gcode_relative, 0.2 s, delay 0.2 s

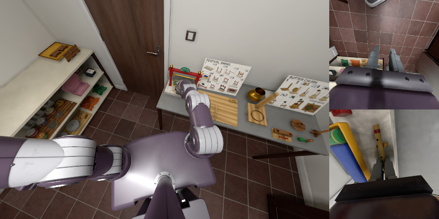R 628 -305 68, 33 -18 -93, -80 46 -38, 11. L 83 466 412, 0 1 -100, -82 57 1, 30. Base. Camera 4 -13 981, 45 -10 -89, -21 -98 0

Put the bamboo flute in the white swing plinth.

T1 G91 G1 X-0.1 Y0.0 Z-1.1 A0.0 B0.0 C0.0 S0.0
